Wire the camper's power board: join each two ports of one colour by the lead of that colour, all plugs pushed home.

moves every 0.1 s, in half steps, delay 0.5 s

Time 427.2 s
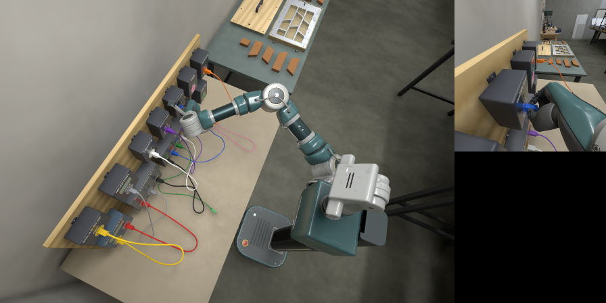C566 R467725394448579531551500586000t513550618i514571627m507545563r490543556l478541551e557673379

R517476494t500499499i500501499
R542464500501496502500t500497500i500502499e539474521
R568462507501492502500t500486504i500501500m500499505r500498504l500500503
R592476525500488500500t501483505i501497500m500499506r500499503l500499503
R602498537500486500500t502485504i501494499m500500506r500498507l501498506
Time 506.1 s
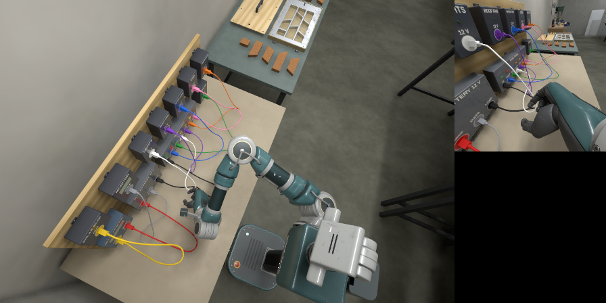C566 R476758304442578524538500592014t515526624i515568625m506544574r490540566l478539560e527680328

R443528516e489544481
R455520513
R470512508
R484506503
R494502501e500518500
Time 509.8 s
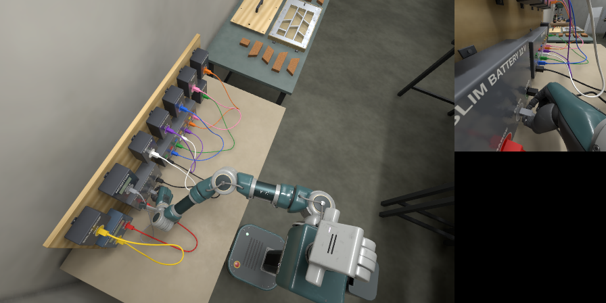C566 R435785314443578526541500591002t515534624i516559625m506544574r490540566l479539560e517711310

R478500495t508536480m500500497r500500497l500500498e501516484
hold
Rt508535480m500500497r499501498l500501498
hold
hold
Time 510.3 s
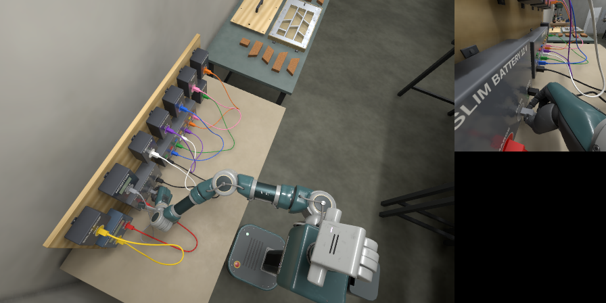C566 R434785314443578526542500591000t513538623i516559625m507544569r491540561l480539555e517713309

R497498499t504518492i504476491
R509498500t500499500i500499500m500500501r501499501l500499501
R509498500t500499500i500501500
R507496497t500499500i500501500
R511486495500498500500t500499500i500502500
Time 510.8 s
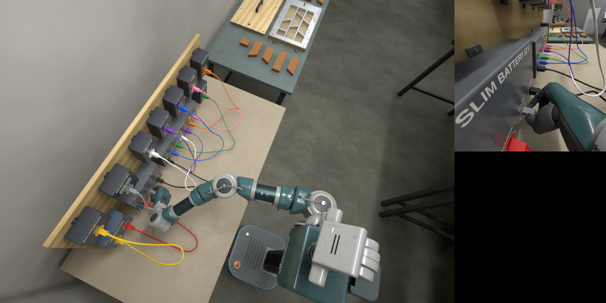C566 R433785314444578527542500591000t511540622i515562626m507544565r490541558l479540552e517715307

R516474492t500498500i500502500
R531456487t502489500i500508499m500499503r500500502l501500502
R549446478t503483501i500511499m500498504r499500503l500500503
R568442471i500508500m500498504r499499503l500499503
R585446468i500503500m499500506r500500502l500500502
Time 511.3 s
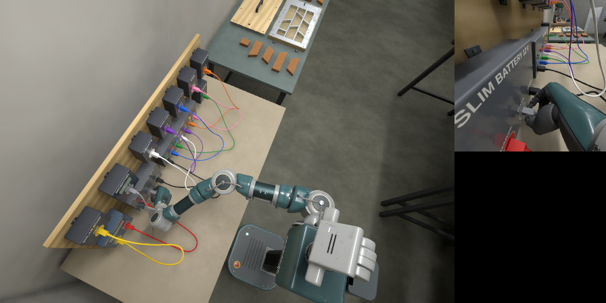C566 R434785314443578526541500591002t512537623i515564626m507544565r491540558l479539553e517714310

R595454467t501497501r500500502l501500502
R600462467r500500502
R602466468r500500502l500500502
R602470468m500501501r500500502
R603474470e503418492
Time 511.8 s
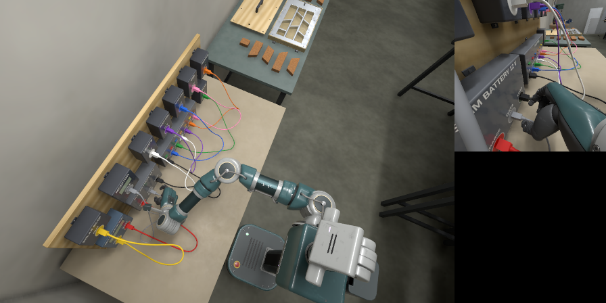C566 R444774310443578526541500591021t514522623i515574625m507542569r490539561l479539556e520704320

R605478474r500501501l500500501e499406485
R604478476r500501501e503434488
R597482480499502498500e505458491
R581486483e502474490
R564488485
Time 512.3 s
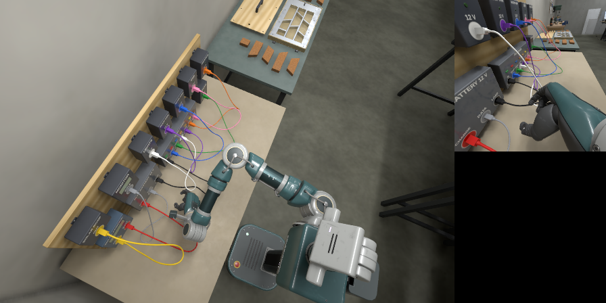C566 R471763302442578525540500591025t515519624i515575625m506543574r490539564l479539558e526697330

R541492489e499492494
R525496492e498486492
hold
R505500496
hold
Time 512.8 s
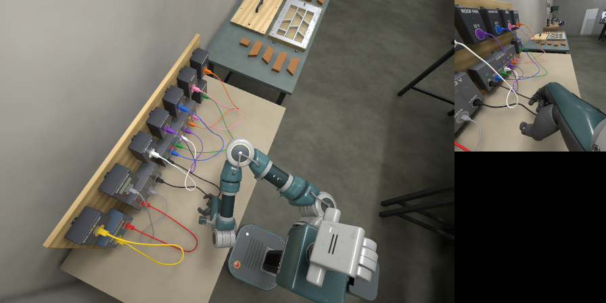C566 R497757297442577525541500591025t515519624i515575625m506544574r490540566l478539559e526680327

hold
hold
hold
hold
hold
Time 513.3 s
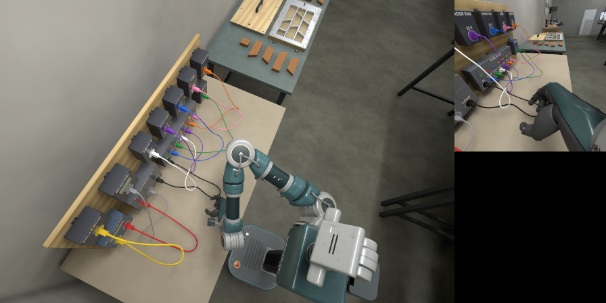C566 R503756296443578526541500591025t515519624i515575625m506544574r490540566l478539559e526678325

hold
hold
hold
hold
hold
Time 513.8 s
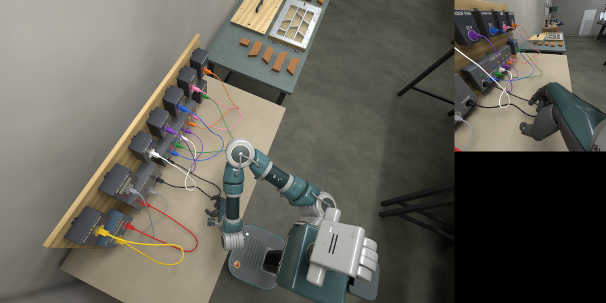C566 R503756295443578526541500591025t515519624i515575625m506544574r490540566l478539559e526678325

hold
